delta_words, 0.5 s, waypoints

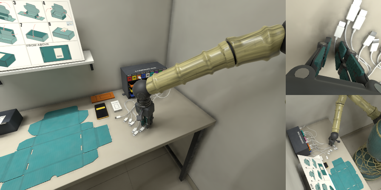R 21 509 487, 10 99 14, -81 0 59, 22. Base. Camera 532, 0 56 83, 100 0 0

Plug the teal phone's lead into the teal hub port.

R left 11 near 18 tipnear 1 cw 1
